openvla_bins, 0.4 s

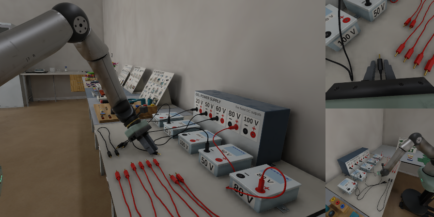R -40 165 784, 60 79 -10, -43 21 -88, 22. Base. Camera 375, 3 -97 -25

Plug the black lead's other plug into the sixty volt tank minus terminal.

128 127 128 128 128 128 0 128 128 128
